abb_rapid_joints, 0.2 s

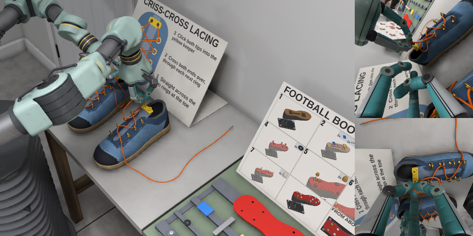R joints 113 -5 -104 63 -99 97 32, 564 94 150, 15 5 -99, -99 -5 -15, 0, tips 0 -9 147, 5 4 145, -4 4 146. L joints 86 69 -82 130 -127 40 -101, 518 173 154, 65 -62 -44, -76 -45 -48, 22, tips 0 -28 101, 12 -7 147, -12 -7 147. Torso joints 204. Base. Camera 543 -878 1000, 9 71 -70, 99 -13 0
T_ROB_R: MoveAbsJ [113.0,-4.6,-103.8,62.6,-98.7,97.0,32.1], vmax, fine, tool0;
T_ROB_R: g_MoveTo 0.0;
T_ROB_R: Set_thumb [0.0,-9.0,147.4];
T_ROB_R: Set_index [5.3,4.4,145.4];
T_ROB_R: Set_middle [-4.4,4.1,145.7];
T_ROB_L: MoveAbsJ [86.1,68.5,-82.5,129.7,-127.0,40.1,-101.2], vmax, fine, tool0;
T_ROB_L: g_MoveTo 21.5;
T_ROB_L: Set_thumb [0.0,-28.3,100.6];
T_ROB_L: Set_index [12.0,-6.8,146.7];
T_ROB_L: Set_middle [-12.3,-7.0,147.0];
Set_torso [203.5];
Set_base [0.0,0.0,0.0];

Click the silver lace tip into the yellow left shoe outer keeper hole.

T_ROB_R: MoveAbsJ [112.8,-4.6,-103.8,62.6,-98.8,96.7,32.3], vmax, fine, tool0;
T_ROB_R: g_MoveTo 0.6;
T_ROB_R: Set_thumb [0.0,3.2,140.7];
T_ROB_R: Set_index [-3.5,-3.5,139.5];
T_ROB_R: Set_middle [3.1,-2.0,140.7];
T_ROB_L: g_MoveTo 21.4;
T_ROB_L: Set_thumb [0.0,-28.3,101.7];
T_ROB_L: Set_index [12.4,-6.6,146.2];
T_ROB_L: Set_middle [-12.5,-6.4,146.4];
Set_base [-0.1,0.0,0.0];
